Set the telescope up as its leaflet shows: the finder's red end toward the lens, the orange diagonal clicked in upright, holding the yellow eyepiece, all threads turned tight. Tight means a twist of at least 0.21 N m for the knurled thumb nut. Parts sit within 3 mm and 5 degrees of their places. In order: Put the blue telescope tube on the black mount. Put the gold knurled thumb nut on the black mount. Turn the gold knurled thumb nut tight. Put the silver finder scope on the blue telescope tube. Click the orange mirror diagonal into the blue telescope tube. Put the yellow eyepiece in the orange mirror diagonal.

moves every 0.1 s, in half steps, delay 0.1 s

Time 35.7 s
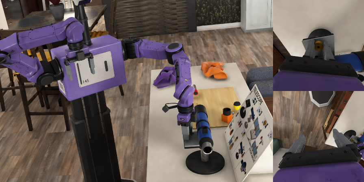C525 R420656632500600500588500547094e338616630 L530731604501600499552501586029e529663687

L500500500502648498500e500522502
L500500500503648497500
L500500500503648497500e498526500
L500500500501648496500
L500500500501648496500
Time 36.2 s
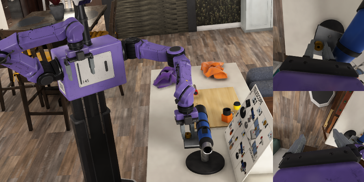C525 R420656632500600500588500547094e338616630 L530731604500600499600500498029e529667688

L502500500501648496500e500518500
L502500500501648496500
L500500500500648498500e499524504
L500500500500648498500
L500500500500648498500
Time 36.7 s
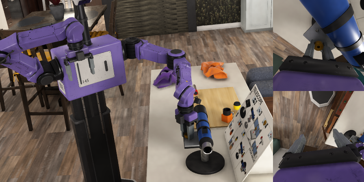C525 R420656632500600500588500547094e338616630 L530731604500600499540499408029e529672688

L500500500500648498500e498516500
L500500500500648498500
L500500500500650498500e498520502
L500500500500650498500
L500500500500648498500e496520499
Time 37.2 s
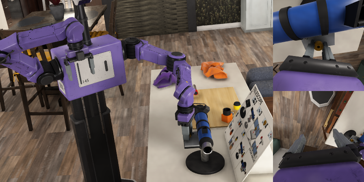C525 R420656632500600500588500547094e338616630 L530731604500600499449500414029e529674688

L500500500501648496500
L500500500501648496500e496518499
L500500500501640496500
L500500500502602498500
L500500500502558498500
